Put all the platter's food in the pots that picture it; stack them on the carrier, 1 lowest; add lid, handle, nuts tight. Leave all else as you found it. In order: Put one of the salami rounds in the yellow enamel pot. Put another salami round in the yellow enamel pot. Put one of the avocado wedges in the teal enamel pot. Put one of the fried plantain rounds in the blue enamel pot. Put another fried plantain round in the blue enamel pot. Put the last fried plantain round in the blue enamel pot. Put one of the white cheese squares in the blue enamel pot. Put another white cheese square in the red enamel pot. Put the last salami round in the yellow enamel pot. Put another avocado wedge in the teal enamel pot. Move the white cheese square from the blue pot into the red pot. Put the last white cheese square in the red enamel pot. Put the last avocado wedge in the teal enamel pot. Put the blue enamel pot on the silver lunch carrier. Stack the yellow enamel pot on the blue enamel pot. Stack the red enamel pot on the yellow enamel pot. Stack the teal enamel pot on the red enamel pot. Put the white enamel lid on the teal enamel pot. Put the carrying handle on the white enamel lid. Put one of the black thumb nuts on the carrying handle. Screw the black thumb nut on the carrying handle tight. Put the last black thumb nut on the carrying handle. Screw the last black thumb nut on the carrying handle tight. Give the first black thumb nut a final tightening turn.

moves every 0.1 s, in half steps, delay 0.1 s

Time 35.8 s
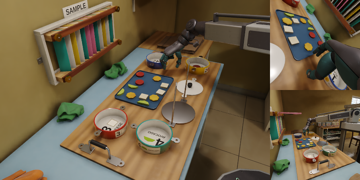C536 R541641500501600500401501486057t515512622i524584623m507584623r491531578l482532570e581586487

R404504457
R406504457501496502500
R406504457
R406504457498496501500
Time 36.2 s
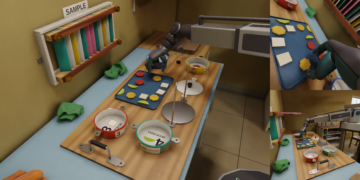C536 R521642491501600500401501483057t515512622i524584623m507584623r491531578l482532570e563587480

R408504459498496501500
R421504465
R442502474501498502500
R468500485
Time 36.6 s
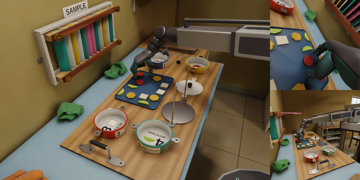C536 R504642483501600500402501481057t515512622i524584623m507584623r491531578l482532570e548588475

hold
hold
hold
hold
